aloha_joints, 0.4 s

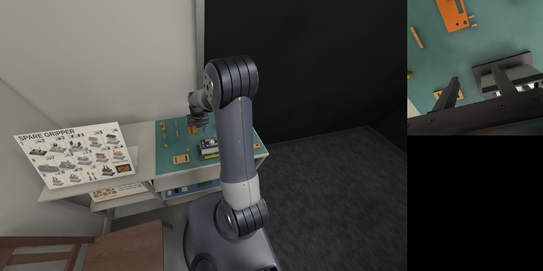R joints -6 38 88 1 54 7, 515 62 128, 0 0 -100, -1 -100 0, 60. Torso joints 514. Base. Head -13 52. Camera 14 151 732, 60 -15 -79, -23 -97 1
[-0.110, 0.670, 1.528, 0.011, 0.943, 0.114, 0.55, 0.514, 0.000, 0.000, 0.000, -0.230, 0.906]

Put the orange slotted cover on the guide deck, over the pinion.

[-0.112, 0.971, 1.143, 0.011, 1.021, 0.117, 0.65, 0.514, 0.000, 0.000, 0.000, -0.229, 0.906]
